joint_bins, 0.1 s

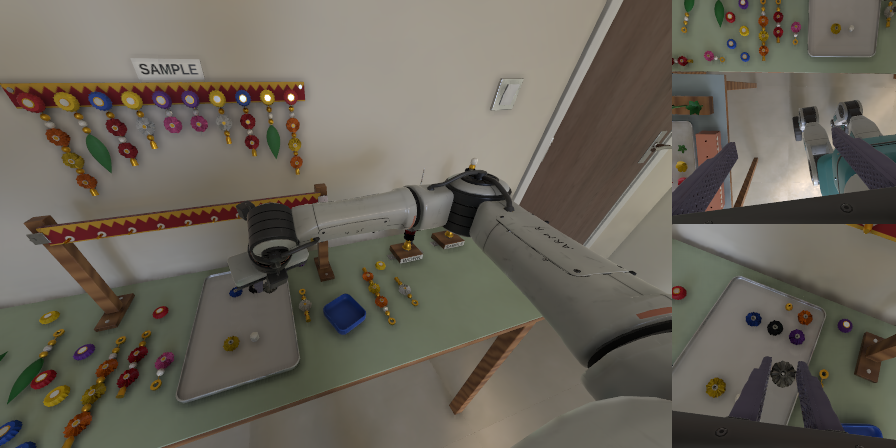R joints 90 26 -92 105 -120 80 -104, 542 -52 112, 50 6 -87, 11 -99 0, 34. L joints 1 129 44 115 -34 104 -132, 260 267 378, 0 0 -100, 0 -100 0, 128. Torso joints 302. Head -26 33. Camera 150 -38 510, 75 -36 -55, -43 -90 0

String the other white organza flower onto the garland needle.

132 138 131 132 133 131 125 64 128 128 128 128 128 128 128 255 128 128 128
